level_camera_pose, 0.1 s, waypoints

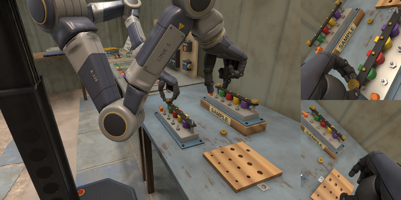R 172 173 455, 0 100 0, 88 0 48, 23, tips 15 21 124, 15 73 125, 7 44 74, -10 40 66, -21 39 59. L 65 340 762, -1 100 1, -98 -1 19, 16, tips 16 -31 124, 23 -61 125, 7 -63 125, -10 -42 57, -22 -41 51. Base. Camera 425, -2 41 91, 100 5 0
R543543364500600500588500548023t500500500i500500500m500500500r500500500l500500500 L516585441499600501402499519016t500500500i500500500m500500500r500500500l500500500 B500500500

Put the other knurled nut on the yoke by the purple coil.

R543543364500600500587500549022i500499500m500500499l501500499 L517585441500600500432500574002t500487496i499506498m499507497r500498499l500500501
